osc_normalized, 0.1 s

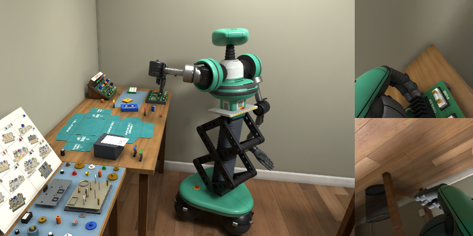R -200 -287 452, -95 32 -1, -20 -63 -75, 96, tips 15 -12 123, 21 106 124, 4 106 125, -13 107 122, -28 104 102. L 608 92 856, 10 10 -99, -72 69 0, 32, tips 15 -23 125, 24 -69 125, 7 -70 125, -10 -43 56, -22 -41 51. Base. Camera -1007 1406 1546, 67 -62 -41, -66 -75 7

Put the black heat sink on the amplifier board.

[0.000, 0.000, 0.000, 0.000, 0.000, 0.000, -1.00, 0.000, 0.000, 0.000, 0.000, 0.000, 0.000, 0.000, 0.000, 0.000, 0.000, 0.000, 0.000, 0.000, 0.000, 0.000, 0.000, 0.000, -0.006, 0.000, 0.000, 0.021, 0.65, 0.000, 0.000, 0.000, 0.000, 0.000, 0.000, 0.000, 0.000, 0.000, 0.000, 0.000, 0.000, 0.000, 0.000, 0.000, 0.000, 0.000, 0.000]
